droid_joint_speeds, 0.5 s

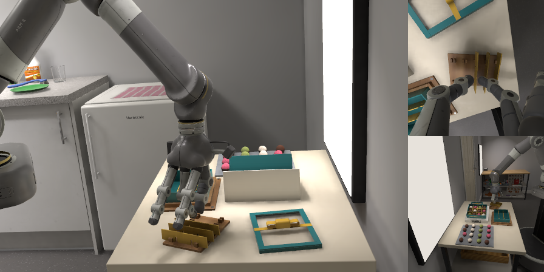R joints -11 36 -41 114 14 51 82, 494 -210 68, -6 -5 -100, -78 -62 8, 8, tips 0 -17 176, 30 124 157, 0 14 179, -30 124 157. Torso joints 685. Base. Camera 167 -1112 515, 36 89 -28, 91 -40 -9

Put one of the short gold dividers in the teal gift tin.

[0.08, 0.05, 0.07, 0.03, 0.12, -0.11, -0.06, 0.95, 0.000, 0.000, 0.000, 0.000, 0.000, 0.000, 0.000, 0.000, 0.000, 0.000, 0.000, 0.000, 0.000, 0.000, 0.000, 0.000]
